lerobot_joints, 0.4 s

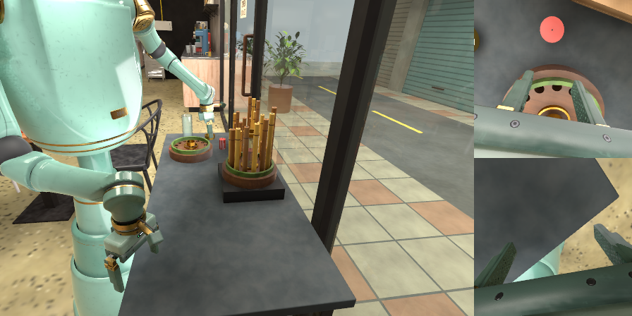R joints 3 3 -8 87 37 -106 42, 350 -216 58, 0 0 -100, 0 -100 0, 110. L joints -51 52 17 96 70 -57 45, 139 559 96, 8 6 -99, 57 -82 0, 54. Torso joints 496. Base. Camera 721 -545 567, -33 84 -44, 93 38 3
{"right_j1.pos": 2.9, "right_j2.pos": 3.3, "right_j3.pos": -8.3, "right_j4.pos": 87.1, "right_j5.pos": 37.1, "right_j6.pos": -106.4, "right_j7.pos": 41.9, "right_grip.pos": 100, "left_j1.pos": -51.2, "left_j2.pos": 52.5, "left_j3.pos": 17.0, "left_j4.pos": 95.6, "left_j5.pos": 70.0, "left_j6.pos": -57.3, "left_j7.pos": 45.1, "left_grip.pos": 49, "t1.pos": 496.0, "forward.pos": 0.0, "left.pos": 0.0, "turn_left.pos": 0.0}

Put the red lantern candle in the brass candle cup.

{"right_j1.pos": 2.8, "right_j2.pos": 3.3, "right_j3.pos": -8.3, "right_j4.pos": 87.2, "right_j5.pos": 37.2, "right_j6.pos": -106.4, "right_j7.pos": 41.8, "right_grip.pos": 100, "left_j1.pos": -39.7, "left_j2.pos": 55.3, "left_j3.pos": 11.6, "left_j4.pos": 82.8, "left_j5.pos": 74.3, "left_j6.pos": -52.9, "left_j7.pos": 32.0, "left_grip.pos": 49, "t1.pos": 496.1, "forward.pos": -0.2, "left.pos": -0.1, "turn_left.pos": 0.0}
